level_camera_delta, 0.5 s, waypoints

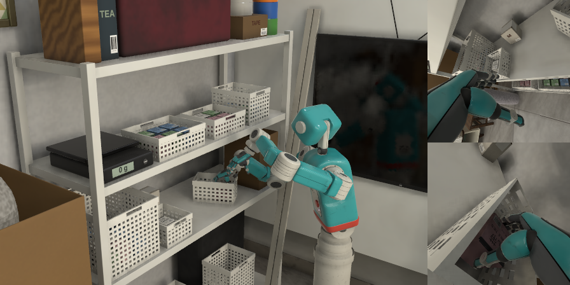R 36 872 2019, -3 100 5, -98 -4 21, 63, tips 10 -8 81, 14 69 82, 2 67 83, -8 66 80, -18 65 70. L 95 711 1786, 0 100 0, 99 0 14, 63, tips 10 8 81, 14 -69 82, 3 -70 83, -8 -70 80, -19 -69 68. Camera 932, 0 31 95, 100 0 0

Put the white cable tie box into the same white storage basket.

R499470501500501501499t500501501i500500500m500500500r500500500l500500500 L500500500500500500500
